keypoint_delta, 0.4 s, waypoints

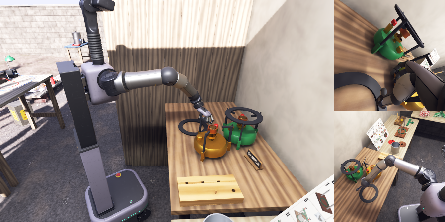R 241 628 992, -1 100 0, 77 0 -64, 27, tips 13 12 91, 13 66 92, 5 36 62, -8 34 56. Base. Camera 697, 0 48 88, 100 1 0

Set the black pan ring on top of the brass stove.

R499579498502499502503499504t500500500i500500500m500500500r500500500 B500500500
